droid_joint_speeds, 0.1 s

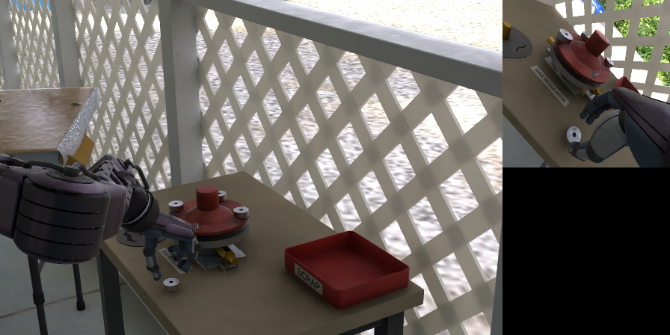R joints 114 91 -134 138 38 -62 72, 375 -304 39, 0 0 -100, 99 -17 0, 35, tips 12 16 104, 20 63 106, 5 63 105, -8 33 56, -18 33 50. Torso joints 625. Base. Camera -300 -1114 613, 68 64 -36, 67 -74 -3

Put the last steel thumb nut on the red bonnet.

[-0.08, -0.04, -0.07, -0.03, -0.14, 0.08, 0.11, 0.56, 0.000, 0.000, 0.000, 0.000, 0.000, 0.000, 0.000, 0.000, 0.000, 0.000, 0.000, 0.000, 0.000, 0.000, 0.000, 0.000, 0.000, 0.000, 0.00]
